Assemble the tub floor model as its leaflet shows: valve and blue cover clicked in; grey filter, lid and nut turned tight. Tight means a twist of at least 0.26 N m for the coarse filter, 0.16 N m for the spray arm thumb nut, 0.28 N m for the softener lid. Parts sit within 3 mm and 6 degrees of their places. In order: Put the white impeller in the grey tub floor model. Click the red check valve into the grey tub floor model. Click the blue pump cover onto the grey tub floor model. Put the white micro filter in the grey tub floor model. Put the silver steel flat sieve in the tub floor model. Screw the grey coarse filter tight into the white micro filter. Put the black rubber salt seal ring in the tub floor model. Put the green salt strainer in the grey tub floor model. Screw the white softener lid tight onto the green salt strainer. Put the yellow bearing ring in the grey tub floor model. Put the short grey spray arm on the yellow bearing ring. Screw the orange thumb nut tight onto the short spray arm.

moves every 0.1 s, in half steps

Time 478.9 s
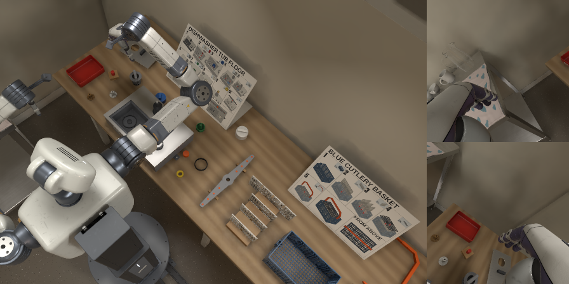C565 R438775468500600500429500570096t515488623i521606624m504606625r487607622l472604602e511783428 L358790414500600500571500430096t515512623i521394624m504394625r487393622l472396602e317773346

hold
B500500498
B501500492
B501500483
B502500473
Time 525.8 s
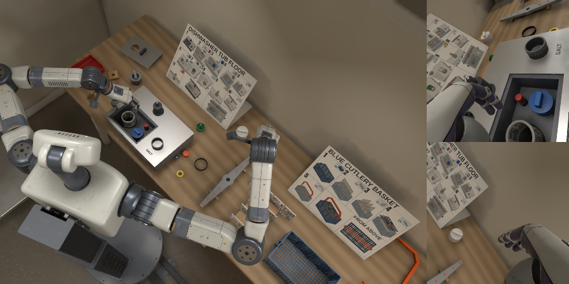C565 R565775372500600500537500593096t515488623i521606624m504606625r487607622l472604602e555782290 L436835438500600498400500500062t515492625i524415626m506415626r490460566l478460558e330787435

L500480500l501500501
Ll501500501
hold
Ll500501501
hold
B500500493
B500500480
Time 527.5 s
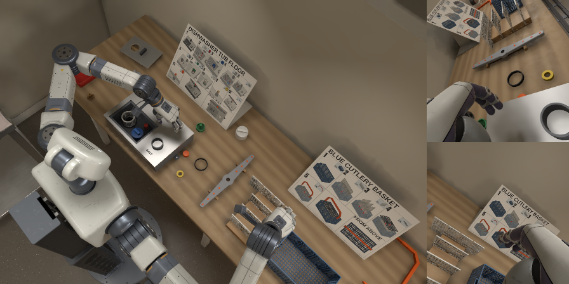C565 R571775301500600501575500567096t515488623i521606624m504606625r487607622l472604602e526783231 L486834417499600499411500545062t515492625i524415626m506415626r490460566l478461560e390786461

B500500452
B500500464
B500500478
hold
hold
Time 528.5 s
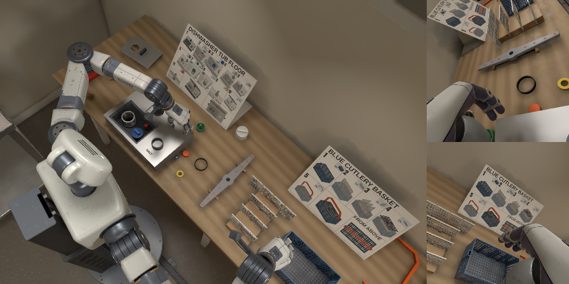C565 R568775283500600500582500557096t515488623i521606624m504606625r487607622l472604602e515782219 L494835419499600498406500533040t515481625i524425626m506427626r490460566l478461560e398786464

L476512629500420500500t500492500i500507500m500506500
L476512632501416501500t500496499i500507499
L474512633503416500500t500498499m500503499e455500495
L473512635503414500500t501494499i499505499m500505499r500500499l501500499e466496495
L469512633503414500500t500499500i500501500m500502499r499500500l501500500e475498499
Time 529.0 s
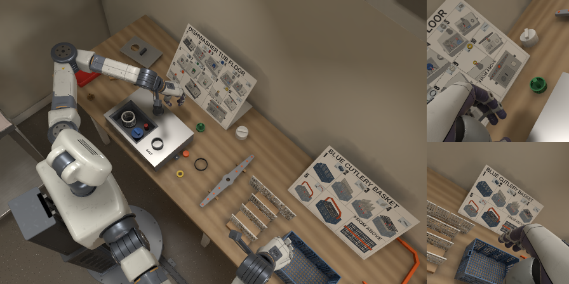C565 R568775283500600500582500557096t515488623i521606624m504606625r487607622l472604602e515782219 L488838452500600498407499463022t515472624i524434625m506435625r490460566l479461559e383786463

L465512631501414501500t501494499i500503499m500503499r500500498l500500499e487500498
L459512628501414501500t500502501i500499501m500498501r500500501l500500501
L455512626503414500500i500498501r500500501
L448512625503412500500
L442512622501414501500
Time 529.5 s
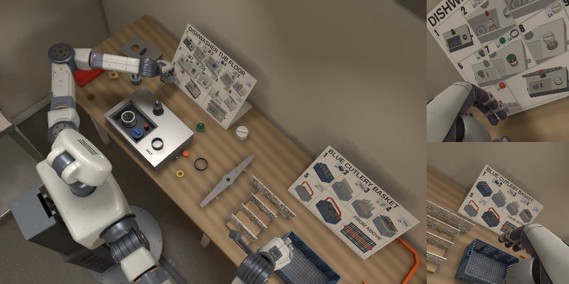C565 R568775283500600500582500557096t515488623i521606624m504606625r487607622l472604602e515782219 L477841484501600499457499410023t515472625i524434626m506434626r490460566l479461560e382787462

L437512621501412501500e520502504
L433514620501412501500e527496506
L431512615501414501500
L429512612500416503500
L425512611500416503500
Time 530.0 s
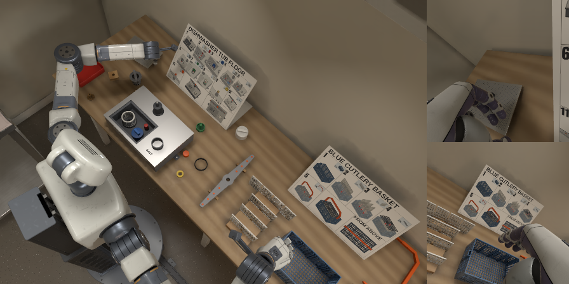C565 R567775283500600500582500557096t515488623i521606624m504606625r487607622l472604602e515782219 L460844514501600499531499405023t515472625i524434626m506434626r490460566l479461560e388788463

L426512609500418503500
L432516601501424501500
L443522589501432501500
L460536560501452501500
L478548533501472501500
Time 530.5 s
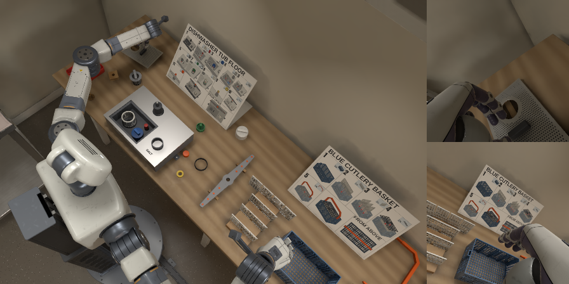C565 R568775283500600500582500557096t515488623i521606624m504606625r487607622l472604602e515782219 L444849537501600499580499439023t515472625i524434626m506434626r490460566l479461560e404792464

L492540512501488501500e527512494
hold
hold
L501500499
hold
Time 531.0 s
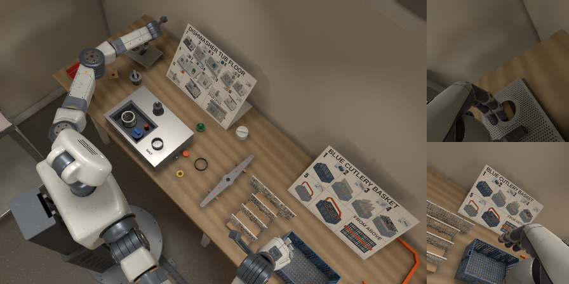C565 R567775283500600500582500557096t515488623i521606624m504606625r487607622l472604602e515782219 L442854539500600500583500444023t515472625i524434626m506434626r490460566l479461560e408793463

L503508500
L507524499
L509536498
L506540497
L503532500
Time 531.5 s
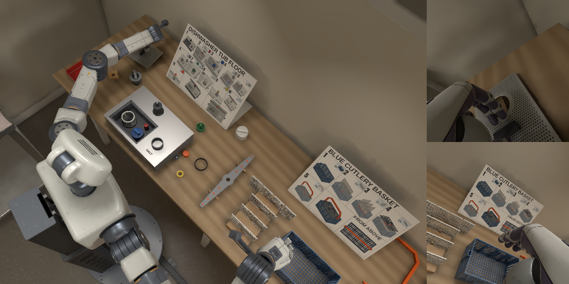C565 R568775283500600500582500557096t515488623i521606624m504606625r487607622l472604602e515782219 L444860538500600500583500444023t515472625i524434626m506434626r490460566l479461560e410796463

hold
hold
L499500499
hold
hold
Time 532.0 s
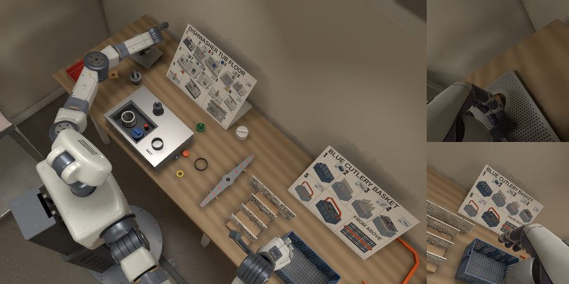C565 R567775283500600500582500557096t515488623i521606624m504606625r487607622l472604602e515782219 L444862538500600500583500444023t515472625i524434626m506434626r490460566l479461560e410797462

Lt500495500i500505500m500504500
Lt500494500i500507500m500506500
Lt500494500i500507500m500506500
Lt500495499i500507499m500506499
Lt500495499i500507499m500506499
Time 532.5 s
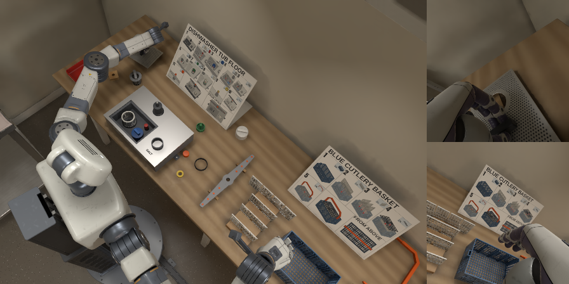C565 R567775283500600500582500557096t515488623i521606624m504606625r487607622l472604602e515782219 L444862538500600500583500444009t515466625i524442626m506441626r490460566l479461560e410797462

Lt500498499i500503499m500501499
Lt501490497i499505498m500504498r500500498l500500498
Lt502481493i498508496m500507496r500500497l501500497
Lt502478492i497511496m500509496r500500497
Lr500500497l501499497
L500496500m499509496r500500497
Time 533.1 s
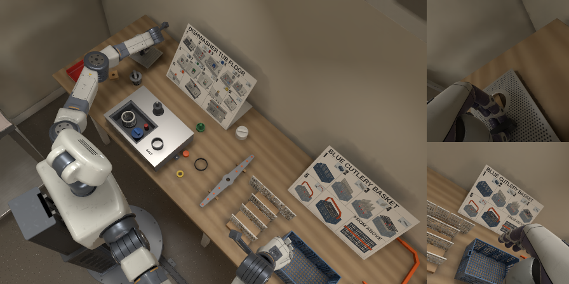C565 R568775283500600500582500557096t515488623i521606624m504606625r487607622l472604602e515782219 L444862538500600500583500444007t515464624i523443626m507442625r490460563l479461557e410797462

L500476500r500500497l500500498
L500450500r500500497l500500498
L500424492
L501410477500502500500r500499497l500499498
L500424449500504500500e439462507
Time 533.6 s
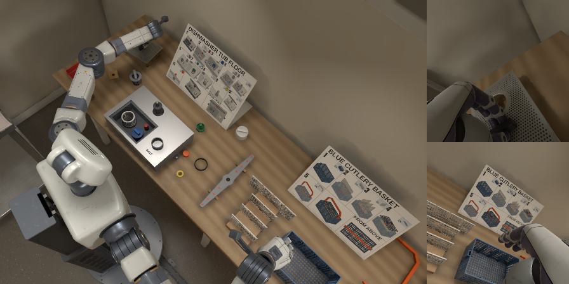C565 R568775283500600500582500557096t515488623i521606624m504606625r487607622l472604602e515782219 L444849537500600500582500443007t515464624i523442626m506442625r490460559l479460553e406792463

L500452419500508500500e422472503
L500474401500510500500r500499499l500499498e419482500
L501480397497512500500
L501484394497512500500
L501484394497512500500r500499499
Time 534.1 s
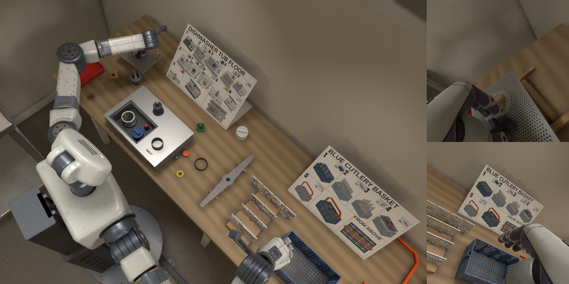C565 R567775283500600500582500557096t515488623i521606624m504606625r487607622l472604602e515782219 L444841514500600501577500436007t515464624i523442626m506442625r490458557l478459551e388787463

L501486397497510500500
L503486401497510500500
L502490415499508501500
L502492434499506501500
L501496459
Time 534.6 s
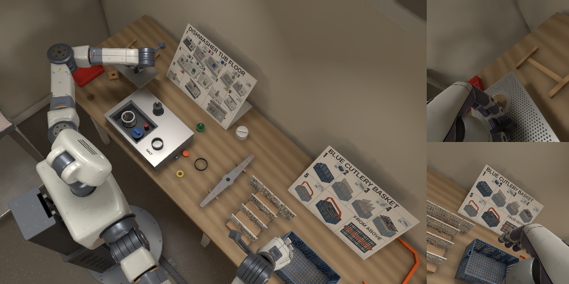C565 R567775283500600500582500557096t515488623i521606624m504606625r487607622l472604602e515782219 L444838491500600501572500431007t515464624i523442626m506442625r490458556l478458551e381787462

hold
L500500497
hold
hold
L501500499500502500500
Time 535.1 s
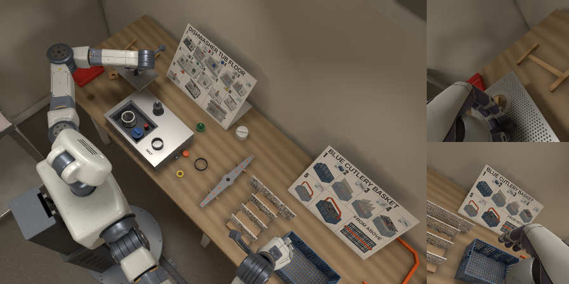C565 R568775283500600500582500557096t515488623i521606624m504606625r487607622l472604602e515782219 L444837489500600500572500430007t515464624i523442626m506442625r490458556l478458551e380787462

L503500497 B500500501
L506500497 B500500503
L510498499500502500500 B500499504
L513498499 B501499505
L517498498500504500500 B501499507
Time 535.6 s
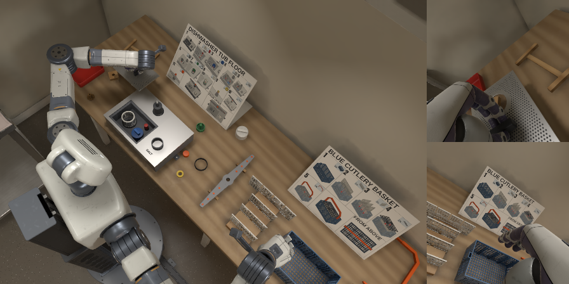C565 R568775285500600500581500559096t515488623i521606624m504606625r487607622l472604602e516782220 L445837489500600500571500430007t515464624i523442626m506442625r490458556l478458551e381787462

L520500498 B500499509
L523500499500504500500 B500499510
L526498496500504500500e521492506 B500499511
L530498495500506500500 B500499513
L533498496500506500500 B500498514
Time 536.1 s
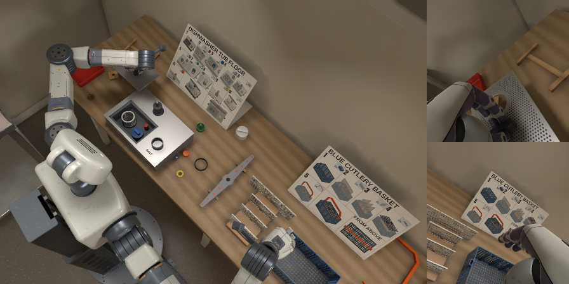C565 R570775291500600500579500562096t515488623i521606624m504606625r487607622l472604602e520782223 L444837489500600500571500430007t515464624i523442626m506442625r490458556l478458551e381787461

L536500497500508500500 B500498515
L537500496502508499500 B501498517
L539498495502508499500 B501498518
L543500497500508500500 B500497519
L546498496500508500500 B500497519
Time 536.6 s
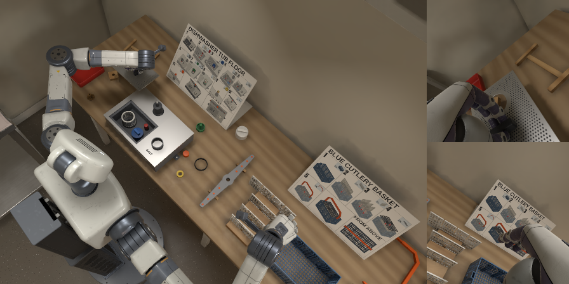C565 R573775300500600500574500567096t515488623i521606624m504606625r487607622l472604602e527782229 L444838490500600500571500430007t515464624i523442626m506442625r490458556l478458551e381787459

L549498492500508500500 B500497520
L549498493500508500500 B500498521
L550500496500510500500 B500498522
L552500495500510500500 B500497523
L555500494500510500500 B500497524
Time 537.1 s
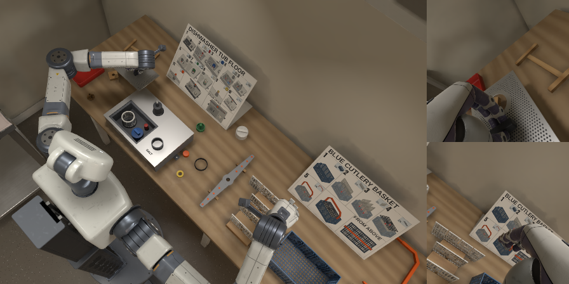C565 R575775312500600500569500573096t515488623i521606624m504606625r487607622l472604602e535782237 L444838489500600500571500430007t515464624i523442626m506442625r490458556l478458551e381787456

L556498492500510500500e547494505 B500497524
L556498493500510500500e546492504 B500497524
L558498493502510499500 B500496525
L558500494502512499500 B500496525
L557500494500512500500 B500497525
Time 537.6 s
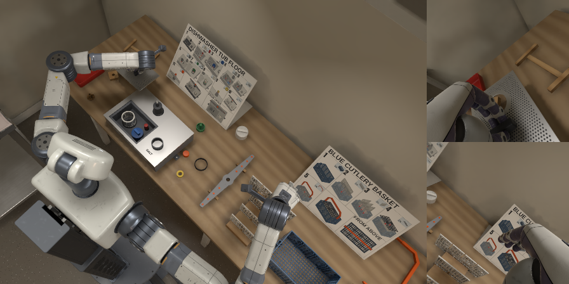C565 R577775325500600500562500579096t515488623i521606624m504606625r487607622l472604602e544782247 L445838489500600500571500430007t515464624i523442626m506442625r490458556l478458551e382787453

L559498494500512500500 B499497525
L559498495499510498500 B499497525
L559498494500510500500 B500497525
L559498495500510500500 B500497525
L558500495500510500500e545496500 B499497524
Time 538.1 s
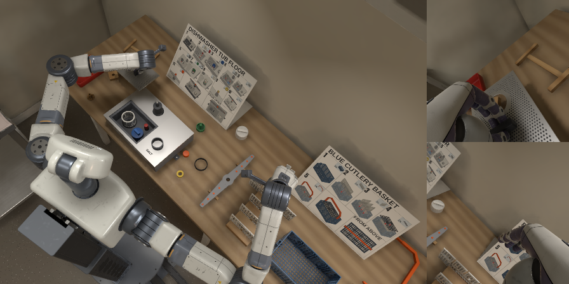C565 R576775339500600500554500584096t515488623i521606624m504606625r487607622l472604602e551782258 L445838489500600500571500430007t515464624i523442626m506442625r490458556l478458551e383787448

L556500495500510500500e544494499 B499497524
L555498494502510499500e544494499 B500497523
L553498495502510499500 B500497523
L553500496500510500500 B499497522
L551500496500510500500 B499497522
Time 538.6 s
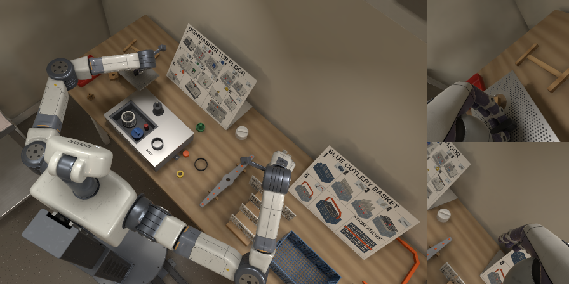C565 R575775351500600500547500588096t515488623i521606624m504606625r487607622l472604602e557782268 L445838489500600500571500430007t515464624i523442626m506442625r490458556l478458551e384786444

L548498495500510500500 B499498520
L547498496500508500500 B499498520
L544498496500508500500 B500498518
L542500497500508500500 B499498518
L540500498500508500500 B499498517
